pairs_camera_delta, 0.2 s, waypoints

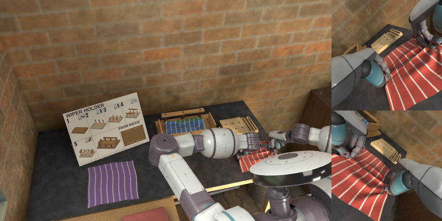R 602 223 1675, 0 77 63, -36 -59 72, 0, tips 24 54 152, 30 75 153, 6 61 155. L 417 248 1653, -1 77 64, 9 63 -77, 0, tips 24 -58 148, 30 -71 152, 6 -54 151. Base. Camera 1261, -1 -77 -63

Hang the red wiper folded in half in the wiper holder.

R: position x=+0 y=+0 z=+1 thumb thumb_x=+0 thumb_y=+21 thumb_z=-9 index index_x=+0 index_y=-9 index_z=-3 middle middle_x=+1 middle_y=-8 middle_z=-4 | L: position x=+0 y=-7 z=-6 rotation rx=-0.1 ry=+0.0 rz=+0.0 thumb thumb_x=+0 thumb_y=-6 thumb_z=-2 index index_x=+0 index_y=+6 index_z=-2 middle middle_x=+1 middle_y=+0 middle_z=-1
